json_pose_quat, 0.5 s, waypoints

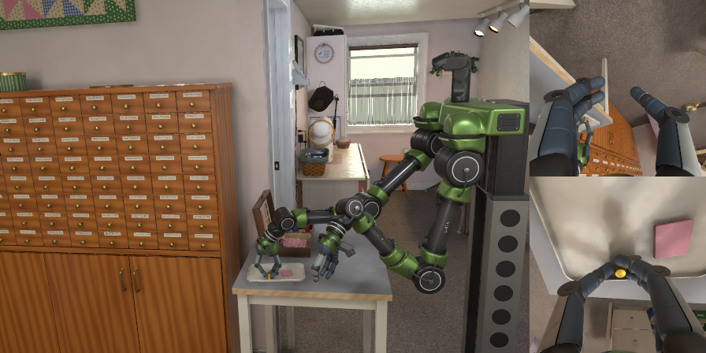R 727 71 825, 0 0 -100, -98 -18 0, 6, tips 0 -13 145, 12 4 146, -12 17 147. L 507 324 951, 26 0 -97, 49 86 13, 35, tips 0 27 145, 12 -25 146, -12 -25 147. Base. Camera 444 1637 1595, 17 -96 -23, -99 -17 -4
{"right": {"position": [0.727, 0.071, 0.825], "rotation": [0.000, -0.767, 0.642, -0.001], "gripper": 0.006, "thumb": [0.000, -0.013, 0.145], "index": [0.012, 0.004, 0.146], "middle": [-0.012, 0.017, 0.147]}, "left": {"position": [0.507, 0.324, 0.951], "rotation": [0.125, 0.259, 0.957, 0.033], "gripper": 0.035, "thumb": [0.000, 0.027, 0.145], "index": [0.012, -0.025, 0.146], "middle": [-0.012, -0.025, 0.147]}, "base": [0.000, 0.000, 0.000]}

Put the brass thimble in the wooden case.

{"right": {"position": [0.716, 0.028, 0.908], "rotation": [0.001, -0.744, 0.668, -0.002], "gripper": 0.000, "thumb": [0.000, -0.008, 0.143], "index": [0.012, 0.001, 0.144], "middle": [-0.012, 0.011, 0.145]}, "left": {"thumb": [0.000, 0.027, 0.146], "index": [0.012, -0.026, 0.147], "middle": [-0.012, -0.026, 0.147]}}
